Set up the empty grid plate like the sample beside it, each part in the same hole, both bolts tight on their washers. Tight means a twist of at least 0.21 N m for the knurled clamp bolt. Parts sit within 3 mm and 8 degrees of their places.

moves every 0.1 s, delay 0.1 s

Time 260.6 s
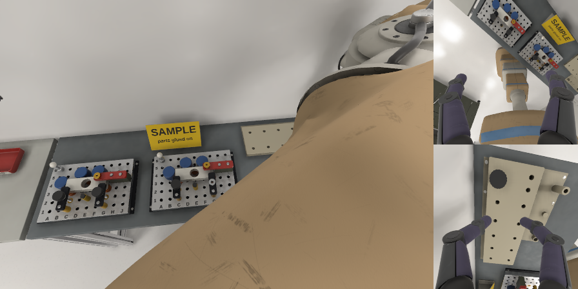C560 R593646366499600500525500403046t500468646i500531647e597531331 L410546280500600499565500576126t500575646i500426647e427475220 E451560

R530511514501491499500
R516512507501493499500
R506509501
R501505498
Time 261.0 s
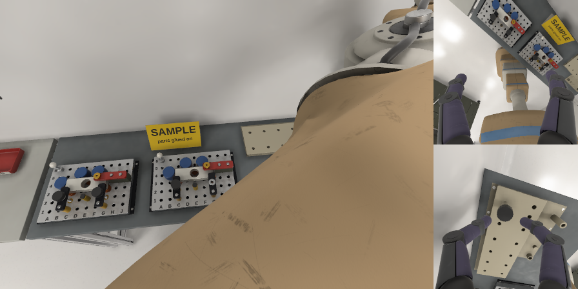C560 R604651371499600499537500407046t500468646i500531647e592535337 L410546280500600499565500576126t500575646i500426647e427475220 E451560

hold
R500499498
hold
hold
R500502499
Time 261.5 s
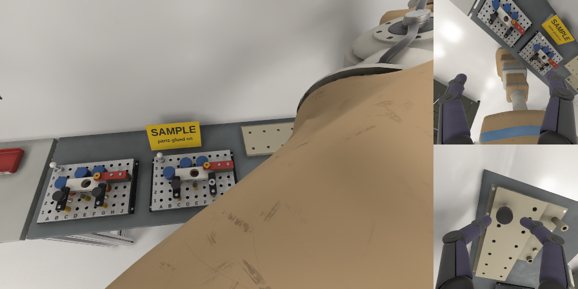C560 R604653371500600500536500407046t500468646i500531647e590536338 L410546280500600500565500576126t500575646i500426647e427475220 E451560

R500507500
R500510500
R499511499
R499508498
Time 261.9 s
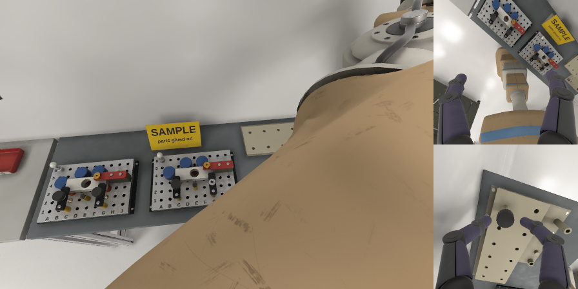C560 R604656372500600500536500407046t500468646i500531647e587538341 L410546280500600499565500576126t500575646i500426647e427475220 E451560

R499504497
R500501498
hold
hold
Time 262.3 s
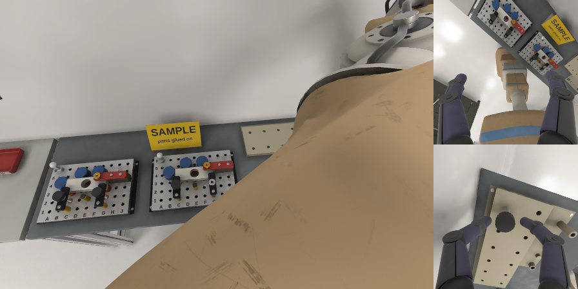C560 R604659372500600500536500407046t500468646i500531647e585541342 L410546279500600499565500576126t500575646i500426647e427475220 E451560

hold
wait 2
R499496498
hold
hold
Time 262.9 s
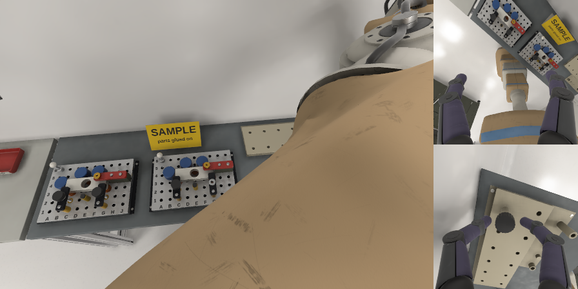C560 R604659372500600500536500407046t500468646i500531647e585541342 L410546280500600499565500576126t500575646i500426647e427475220 E451560

hold
Rt500505500i500495500
hold
Rt500505500i500495500
Rt500505500i500495500
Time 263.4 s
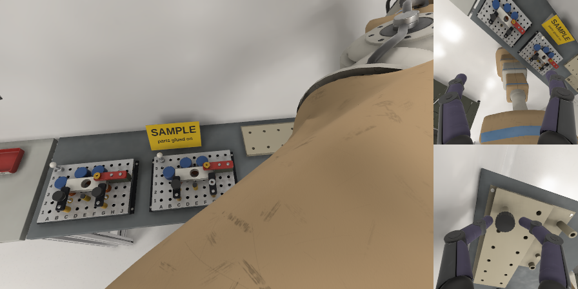C560 R604659372500600500536500407040t500472646i500528647e585541342 L410546280500600499565500576126t500575646i500426647e427475220 E451560

Rt500505500i500495500
Rt500505500i500495500
Rt500505500i500495500
Rt500501500i500499500
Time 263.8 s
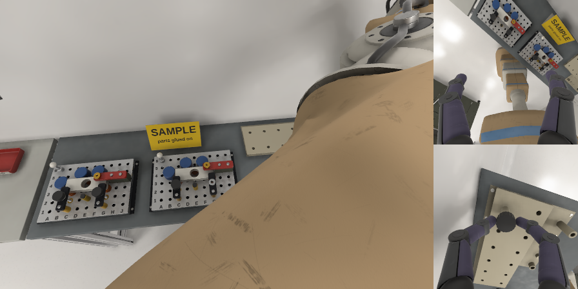C560 R604659372500600500536500407029t500478646i500523647e585541342 L410546280500600499565500576126t500575646i500426647e427475220 E451560

Rt500504499i500493498
Rt500509497i500486495
Rt500513495i500481493
Ri500483494
R499492499i500482494
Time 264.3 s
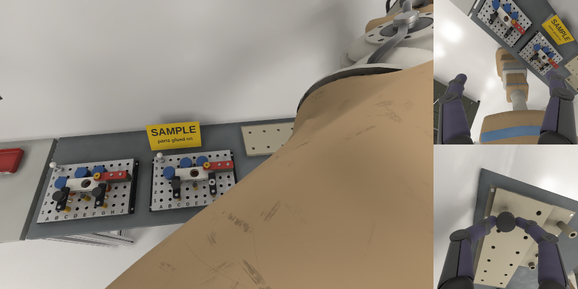C560 R604659372500600500536500407026t500479646i500521646e585541342 L410546280500600499565500576126t500575646i500426647e427475220 E451560

R499481499t500512496
R499470498
R499461497e521477481 Le501502503
R492460496499496500500
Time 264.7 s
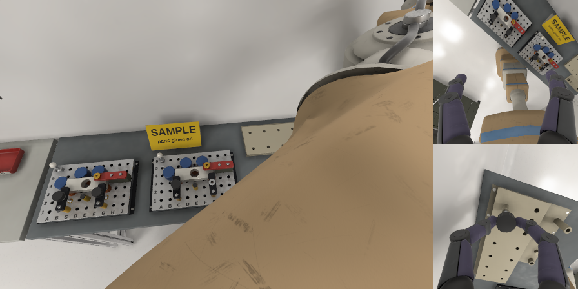C560 R604653372500600501536501407026t500479646i500521646e591536338 L410546279500600499565500576126t500575646i500426647e427475219 E451560

R480466494499490500500
R463476492500483500500
R450484489500479500500
R442489487499476500500
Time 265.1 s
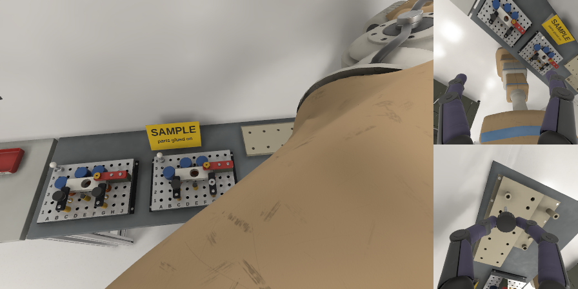C560 R596640370500600501548501412026t500479646i500521646e597527332 L410546280500600499565500576126t500575646i500426647e427475220 E451560

R441493485499475500500
R439495483499472501500
R441495482499471501500
R441494479499469500500
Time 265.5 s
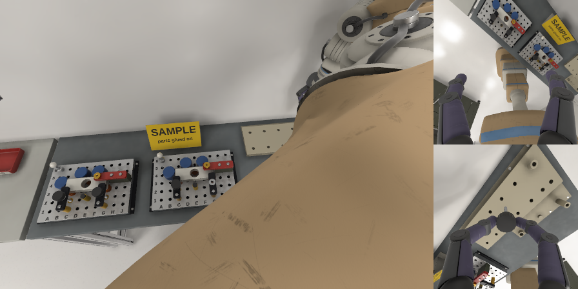C560 R573637365500600501575500434026t500479646i500521646e595527333 L410546280500600499565500576126t500575646i500426647e427475220 E451560

R443494477500468500500
R444494474500467501500
R446494472500467501500
R446494469500466500500
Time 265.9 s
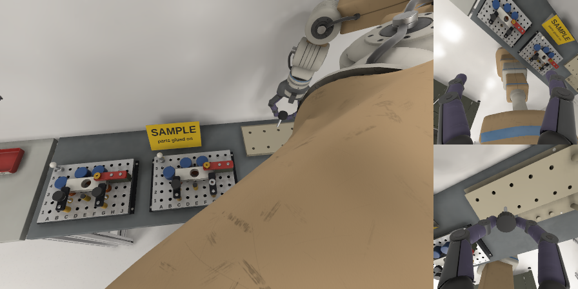C560 R550635356500600500597500474026t500479646i500521646e589531340 L410546280500600499565500576126t500575646i500426647e428475220 E451560

R447494466499465500500
R449494463499466500500e455521525
R451494460500466500500e446518525
R453494458500467500500e436515523
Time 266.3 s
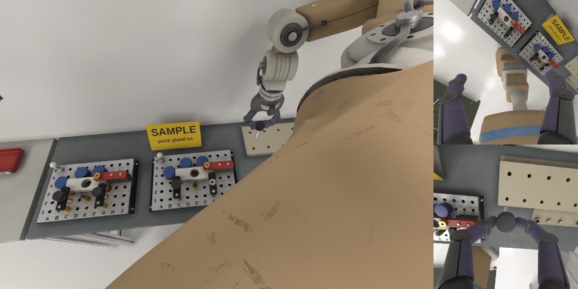C560 R528633342500600500598500522026t500479646i500521646e575540349 L410546280500600499565501576126t500575646i500426647e428475220 E451560

R455495456500468500500e427507520
R456494455500470500500e416496515
R458494455500472500500e409487505
R462496454499474499500e409484493
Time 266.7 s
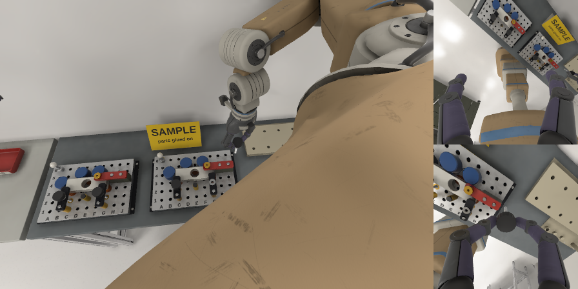C560 R510631325499600501578500563026t500479646i500521646e545543357 L410546280500600499565501576126t500575646i500426647e428475220 E451560

R465499456499475499500e418487484
R471503463499478500500e439497480
R480509474500481500500
R490511484500486500500
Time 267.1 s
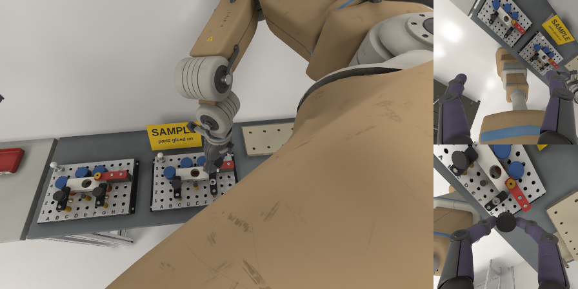C560 R496632309500600501551499586026t500479646i500521646e512539352 L411546280500600499565500576126t500575646i500426647e429475220 E451560

R496510493
R499506498499498501500
hold
hold
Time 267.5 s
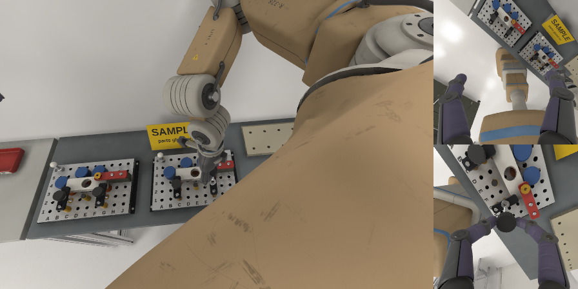C560 R493636305500600500540500592026t500479646i500521646e507543349 L411546280500600499565500576126t500575646i500426647e429475220 E451560

hold
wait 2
R501499498
hold
hold
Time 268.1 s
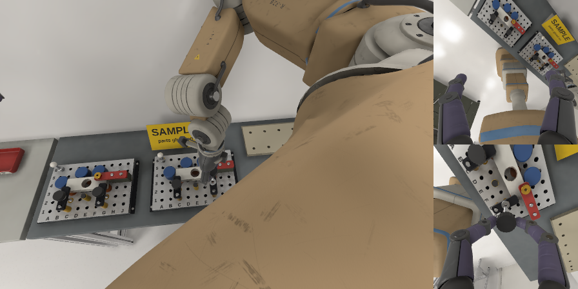C560 R493636305500600500540500592026t500479646i500521646e508543349 L411546280500600499565500576126t500575646i500426647e429475220 E451560

hold
R500499498
R500501498
R500503498
R501504498
R501504499
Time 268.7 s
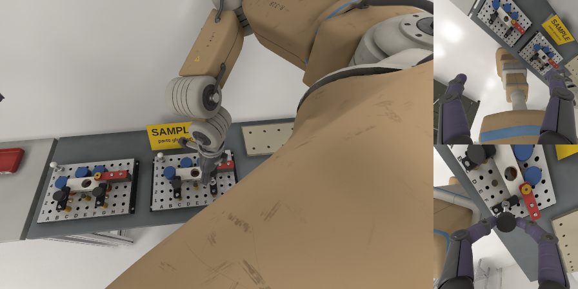C560 R493637305500600500540500592026t500479646i500521646e508544349 L411546280500600499565500576126t500575646i500426647e429475220 E451560

R500504499501500500500
R500504499
R500505498
R501505498
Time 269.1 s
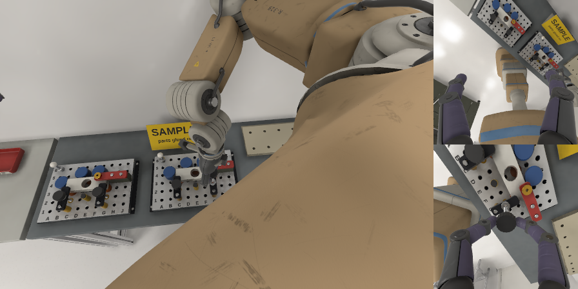C560 R493640305500600501540500592026t500479646i500521646e508546349 L411546280500600499565500576126t500575646i500426647e429475220 E451560

R501505499
R500504499
R500503499
R500502498
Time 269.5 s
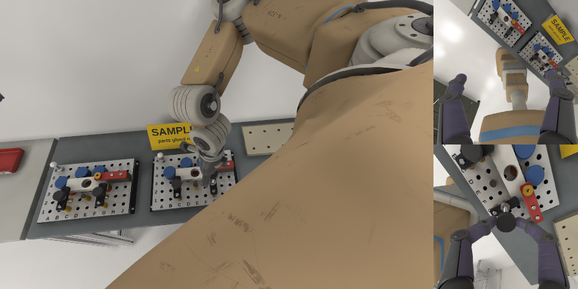C560 R493642305500600501540499592026t500479646i500521646e508548349 L411546280500600499565500576126t500575646i500426647e429475220 E451560

R500503498
R500504498
R500504499
R500504499
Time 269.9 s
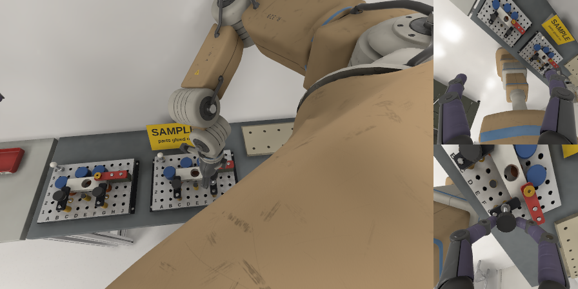C560 R493644305500600501540499592026t500479646i500521646e509549348 L411546280500600499565500576126t500575646i500426647e429475220 E451560

R500504499
R501505498
R500505498
R500505498
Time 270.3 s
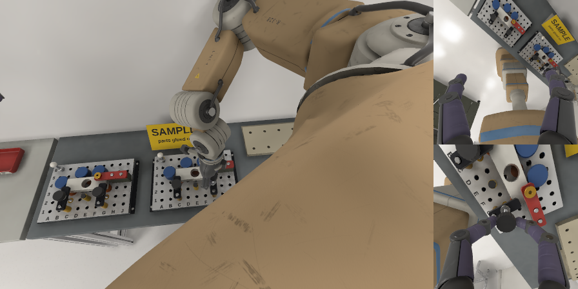C560 R493646305500600501540499592026t500479646i500521646e509551348 L411546280500600499565500576126t500575646i500426647e429475220 E451560

R500504499
R501504499
R501504499
R500505498
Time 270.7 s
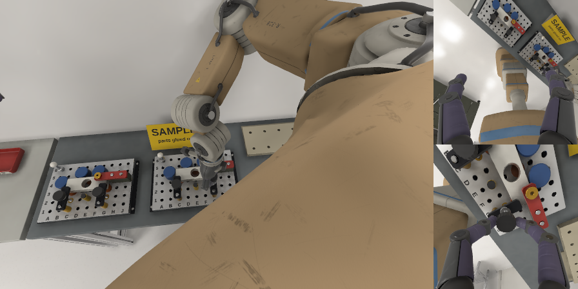C560 R493649305500600501540499592026t500479646i500521646e510553348 L411546280500600499565500576126t500575646i500426647e429475220 E451560

R500505498
R500504498
R501504499
R500505499
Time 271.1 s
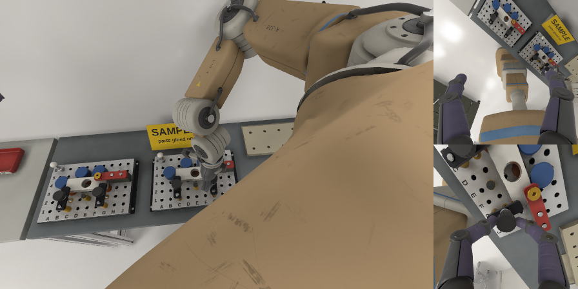C560 R493651305500600501540499592026t500479646i500521646e510555347 L411546280500600499565500576126t500575646i500426647e429475220 E451560

R500505499
R500504498
R501504498
hold
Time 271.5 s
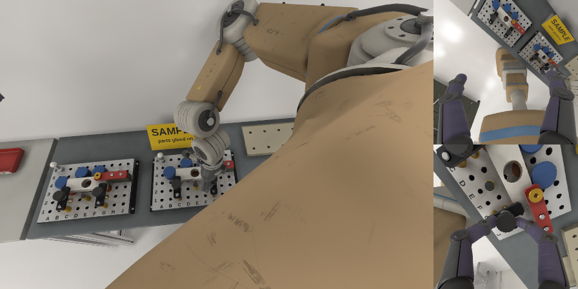C560 R493654305500600501540499592026t500479646i500521646e511556347 L411546280500600499565500576126t500575646i500426647e429475220 E451560

R500500499
hold
hold
R500499499500522500500t500514495i500481493
R500499499500544500500i500480493
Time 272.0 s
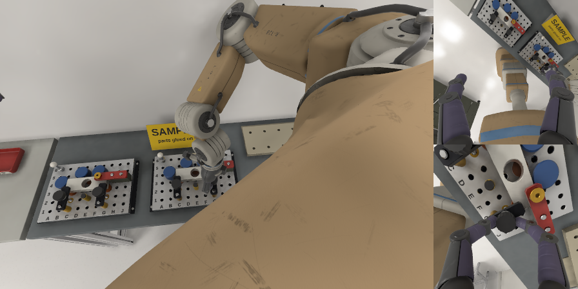C560 R493655305500600501540499592026t500479646i500521646e511557347 L411546280500600499565500576126t500575646i500426647e429475220 E451560

R500499499500557500500t500515495
R500499499500556501500i500479493
R500499499501556501500e504505500
R500499499501557500500
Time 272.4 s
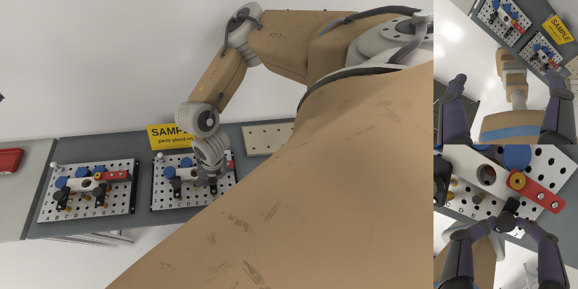C560 R493655305500600500589500545025t500479646i500521646e514560347 L411546280500600499565500576126t500575646i500426647e429475220 E451560

R500499498500556500500
R500499498500557500500
R500499498500556500500
R500499498500557501500
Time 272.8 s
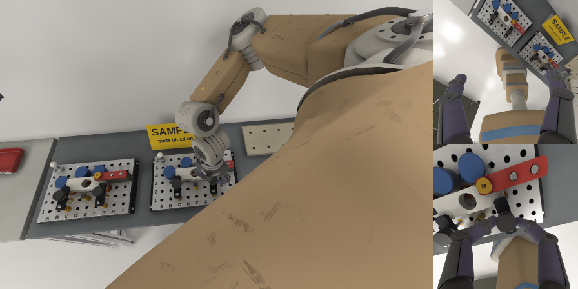C560 R493655305500600500595500468025t500480646i500521646e516562347 L411545280500600499565500576126t500575646i500426647e429475220 E451560

R500499498501557501500
R500499498501558500500e499499500
R500499498500557500500e496495501
R500499498500557500500
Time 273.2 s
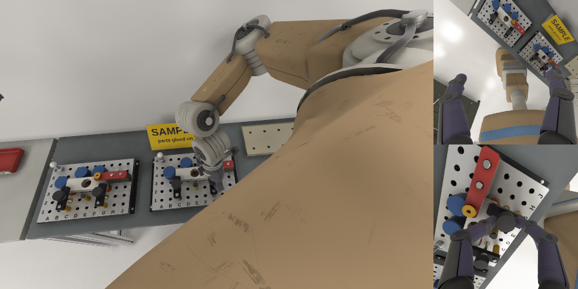C560 R493655305500600500543500410025t500479646i500521646e517564346 L411546280500600499565500576126t500575646i500426647e428475220 E451560

R500498498500557500500e502502500
R500498498500558500500e498498500
R500499498501558501500
R500499498501557501500
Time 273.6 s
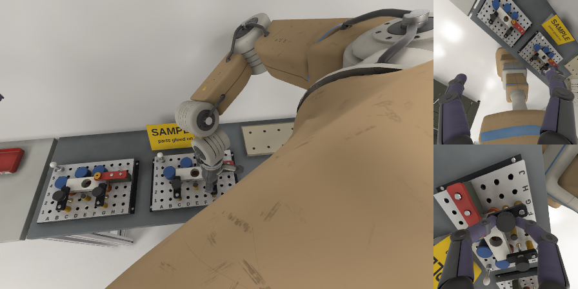C560 R493655305500600500465500406025t500479646i500521646e517564347 L411545280500600499565500576126t500575646i500426647e428475220 E451560

R500498498500557500500e499498500
R500498498500557500500
R499499498500557500500e500499500
R500499498500556500500
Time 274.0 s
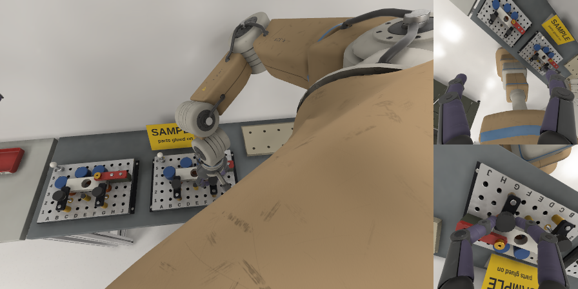C560 R493655305500600500408500460025t500479646i500521646e517564346 L411545280500600499565500576126t500575646i500426647e428475220 E451560

R500498498500556500500
R500498498501553500500
R500499498501535500500
R500499498500514501500
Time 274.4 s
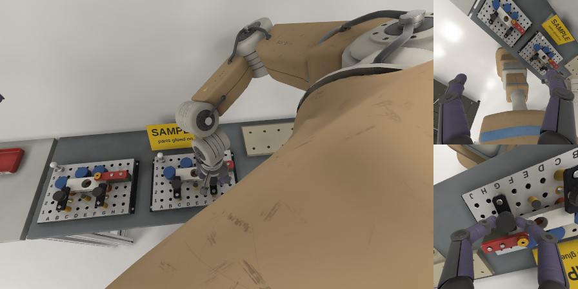C560 R493655305500600500407500536025t500479646i500521647e519566346 L411546280500600499565500576126t500575646i500426647e428475220 E451560

hold
R500498499500500500500
hold
hold
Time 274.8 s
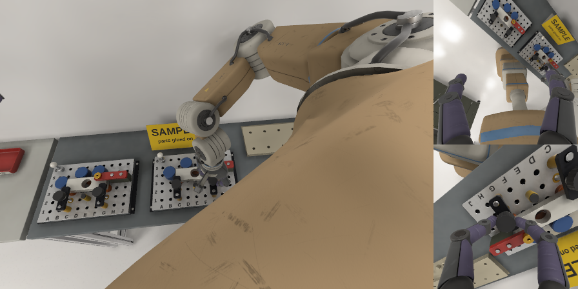C560 R493655305500600500412500548025t500479646i500521647e520567346 L411546280500600499565500576126t500575646i500426647e428475220 E451560

R500499498500496500500t500512496i500485495
R500499498500489500500t500504499i500495499
R500499498500470500500t500499500i500501500e495495501
R499499499500451500500t500497500i500503500
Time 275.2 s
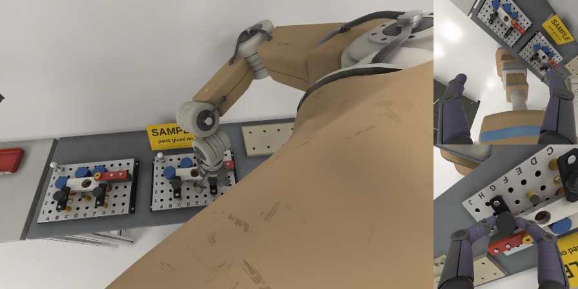C560 R493655305500600500409500542026t500479646i500521647e520567346 L411546280500600499565500576126t500575646i500426647e428475220 E451560

R500499499500440500500t500495500i500505500
R500499499500438499500t500494500i500507500
R500499499500438499500i500505500e491491501
R500499499500438500500t500498500i500502500
